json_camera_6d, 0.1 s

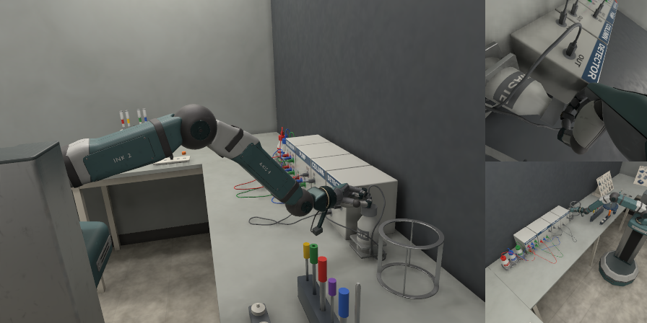R 377 113 964, 97 17 -19, 24 -41 88, 0, tips 14 36 105, 19 57 107, 6 45 63. Base. Camera 588, -8 -95 -30
{"arm": {"position": [0.377, 0.113, 0.964], "rotation": [-0.076, 0.897, 0.435, 0.243, -0.406, 0.881], "gripper": 0.000, "thumb": [0.014, 0.036, 0.105], "index": [0.019, 0.057, 0.107], "middle": [0.006, 0.045, 0.063]}, "base": [0.000, 0.000, 0.000]}

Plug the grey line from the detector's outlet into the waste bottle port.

{"arm": {"position": [0.378, 0.118, 0.966], "rotation": [-0.077, 0.898, 0.433, 0.245, -0.404, 0.881], "gripper": 0.000, "thumb": [0.020, 0.058, 0.091], "index": [0.023, 0.035, 0.091], "middle": [0.006, 0.045, 0.063]}, "base": [0.000, 0.000, 0.000]}
